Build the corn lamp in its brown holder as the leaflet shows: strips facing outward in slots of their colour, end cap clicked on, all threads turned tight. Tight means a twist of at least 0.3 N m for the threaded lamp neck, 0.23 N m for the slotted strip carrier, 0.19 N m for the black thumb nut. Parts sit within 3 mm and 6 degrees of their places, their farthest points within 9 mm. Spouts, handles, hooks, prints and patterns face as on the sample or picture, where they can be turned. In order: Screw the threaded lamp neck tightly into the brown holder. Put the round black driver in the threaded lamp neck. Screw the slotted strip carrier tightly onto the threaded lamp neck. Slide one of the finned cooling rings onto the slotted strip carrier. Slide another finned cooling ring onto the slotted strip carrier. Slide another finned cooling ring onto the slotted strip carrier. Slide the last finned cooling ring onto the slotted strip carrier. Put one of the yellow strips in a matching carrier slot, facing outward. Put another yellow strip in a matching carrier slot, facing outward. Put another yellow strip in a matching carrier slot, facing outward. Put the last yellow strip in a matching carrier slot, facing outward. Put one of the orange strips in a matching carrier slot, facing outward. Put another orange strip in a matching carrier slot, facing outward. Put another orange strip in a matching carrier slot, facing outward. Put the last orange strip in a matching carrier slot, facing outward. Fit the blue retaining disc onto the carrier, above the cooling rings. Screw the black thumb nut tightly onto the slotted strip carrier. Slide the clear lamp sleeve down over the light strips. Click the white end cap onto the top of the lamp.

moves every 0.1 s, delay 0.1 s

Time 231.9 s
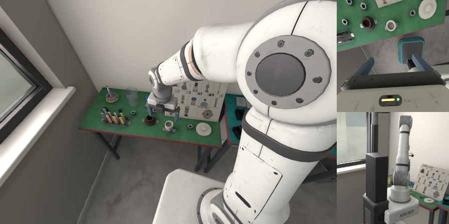C553 R497634343500600500596500471110e534520279

hold
B500500502
B500500507
B500500516
B500500528
R499500499 B500500539
B501500550
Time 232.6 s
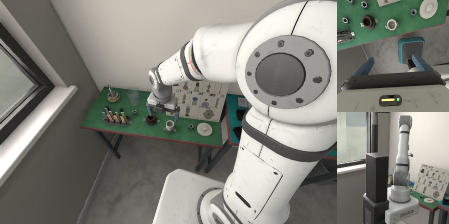C553 R497634343500600500596500471110e534520279

B501501560
B501501570
R499500500 B500501578
B501502587
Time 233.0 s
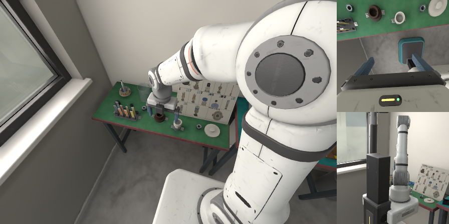C553 R497635343500600500596499471110e534520279

B502502595
B501502602
R500500499 B501502610
B503505614
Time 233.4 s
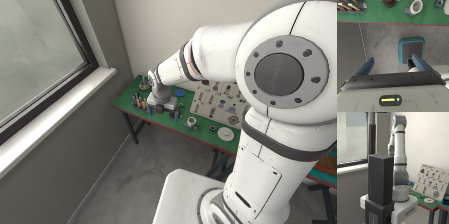C553 R497635343500600499596499471110e534520279

R498501502500499500500 B502505615
B499502616
B500505618
B502508614
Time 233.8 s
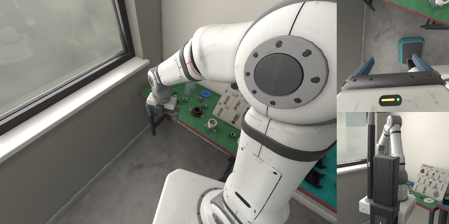C553 R496634343500600500596500472110e533520280

B498504610
B497504612
B502509606
B501507600
